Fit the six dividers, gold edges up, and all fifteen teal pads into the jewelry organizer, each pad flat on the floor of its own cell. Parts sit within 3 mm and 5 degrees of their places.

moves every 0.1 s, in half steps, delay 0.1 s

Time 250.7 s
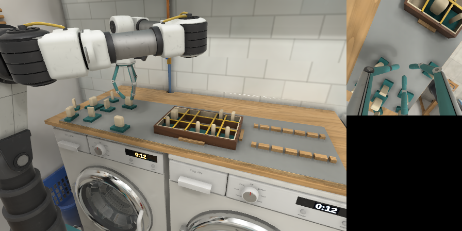C525 R445577473500600502461502408032t500477700i520511699m480511699e509509405

R357500585498502500500
R367502581498502500500
R394514563
R427524542500500500500
R463522520
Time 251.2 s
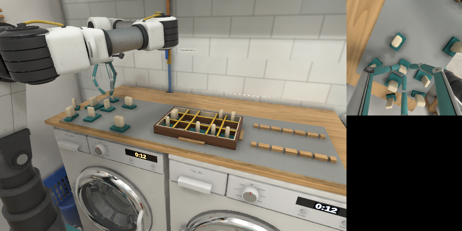C525 R419579489500600500460500408032t500477700i520511699m480511699e490508434

R485512506
hold
hold
hold
R498500498
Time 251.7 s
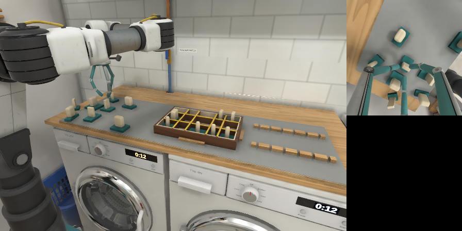C525 R416581491500600500460500408032t500477700i520511699m480511699e487510438

R498508498
R498520498
R498534498
R498540498t500504500i498499500m502499500
R498536498t500506500i496498500m504498500
R498524498t500506500i496498500m504498500
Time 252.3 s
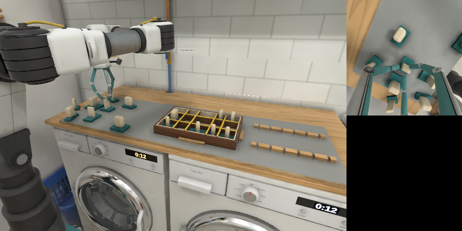C525 R416586491500600500460500408031t500478700i519511699m481511699e487513438

Rt500506500i496498500m504498500
Rt500506500i496498500m504498500
Rt500506500i496498500m504497500
Rt500506500i496497500m504497500
Rt500506500i496497500m504497500
